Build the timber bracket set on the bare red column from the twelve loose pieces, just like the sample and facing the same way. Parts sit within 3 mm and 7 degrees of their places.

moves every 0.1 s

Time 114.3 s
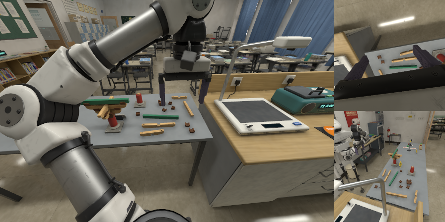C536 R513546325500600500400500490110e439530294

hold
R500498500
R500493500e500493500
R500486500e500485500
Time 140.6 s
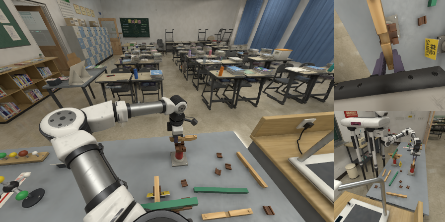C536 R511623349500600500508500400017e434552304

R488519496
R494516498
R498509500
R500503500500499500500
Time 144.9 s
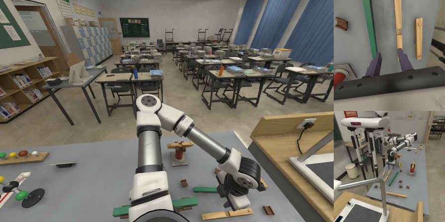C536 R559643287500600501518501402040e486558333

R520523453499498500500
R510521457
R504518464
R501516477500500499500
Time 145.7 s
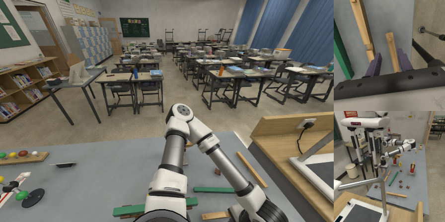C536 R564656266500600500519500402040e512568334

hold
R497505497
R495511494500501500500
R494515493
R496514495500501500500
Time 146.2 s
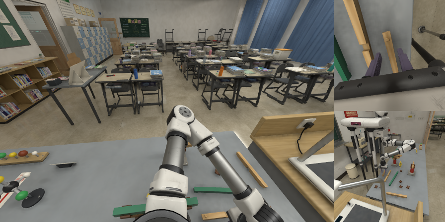C536 R563660265500600500519500402040e514570334

R498515497
R499514499
R500509500
hold
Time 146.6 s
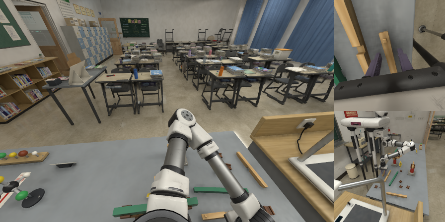C536 R562665264500600500518500402040e515574334

R500501500
R500500500500500500460
R500500500
hold
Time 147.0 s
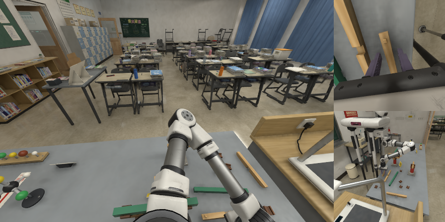C536 R562665264500600500518500402040e515574334

hold
hold
hold
hold
hold
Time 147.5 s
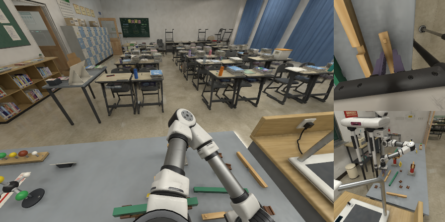C536 R562665264500600500518500402017e515574334

R502489501
R505478504500498500500
R510469512500493500500
R513466522500487500500
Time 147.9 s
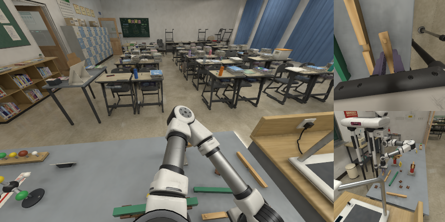C536 R564658266500600500522500402017e513569334

R510463532500483500500
R503463537500481500500
R493466540500481500500
R485470542500481501500
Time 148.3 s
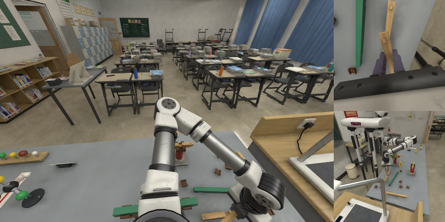C536 R566643280500600500546500411017e497560334

R478474543500481500500
R474476543500481500500
R471478543500481500500
R470479542500481501500
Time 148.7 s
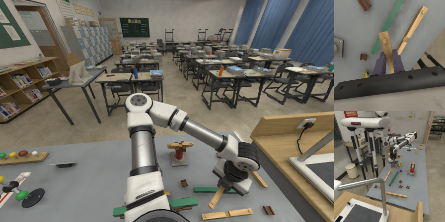C536 R556632298500600500568500427017e473554329

R469481541500481501500
R468482541500481501500
R468482542500481500500
R468482542501481500500
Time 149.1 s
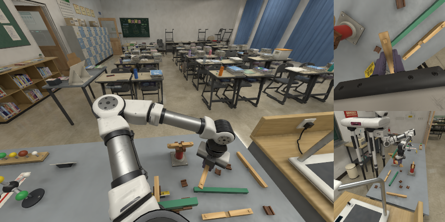C536 R544625315500600499586500448017e454550320

R468483542501481500500
R469484543500481501500
R471485544500481500500
R471487545500481500500
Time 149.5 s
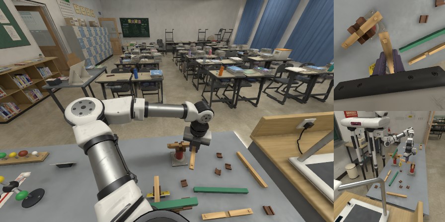C536 R531618333500600500596500473017e444548312

R473491545500481500500e490503493
R475497544500482501500e495504498
R480507537500484501500
R486516527501487500500
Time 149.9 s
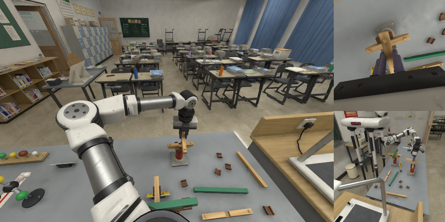C536 R522616349500600499600500496017e441550310

R492518516501491500500
R496514509501495500500
R499508503500498500500
hold
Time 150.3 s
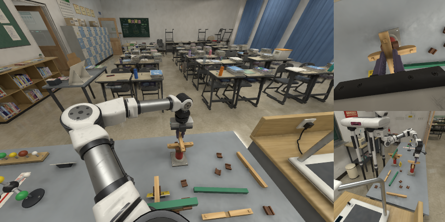C536 R519623355500600500600500508017e441552311

hold
hold
R501506500
R501512500500500501500
R501515500
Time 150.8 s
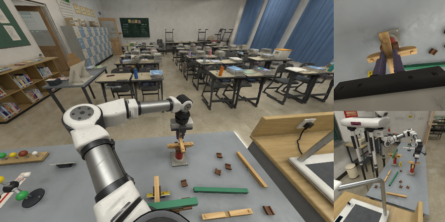C536 R519625355500600500600500508017e441553312

R500513500
R500511500
R500510500
R500509500
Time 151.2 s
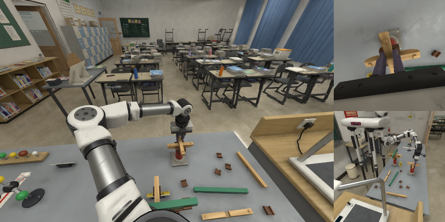C536 R520630355499600500600501508017e442555313

R500509500
R500508500
R500507500501499500500
hold
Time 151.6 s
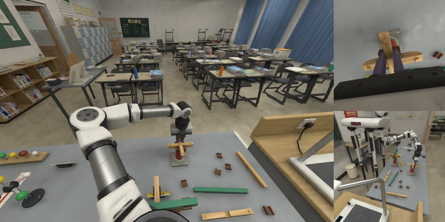C536 R520633355499600500600501508017e442557313

hold
hold
R500500500500500500515
hold
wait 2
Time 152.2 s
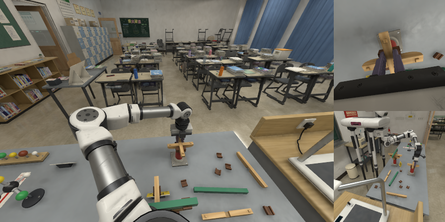C536 R520634355499600500600501509025e441557313

hold
hold
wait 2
R500490500500502500500
R500481499500504500520
